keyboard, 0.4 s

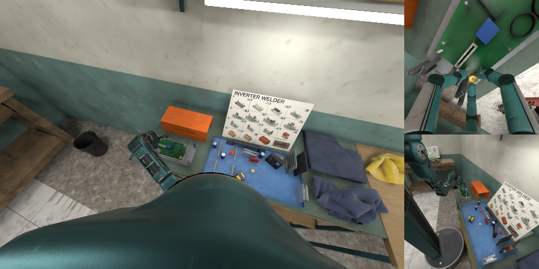R -285 723 358, -12 99 10, -12 8 -99, 23, tips 0 -19 153, 17 10 152, -17 10 152. Base. Camera 764, 0 84 54, 100 0 0

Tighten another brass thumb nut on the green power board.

> d1 r1 k2 q1 l2
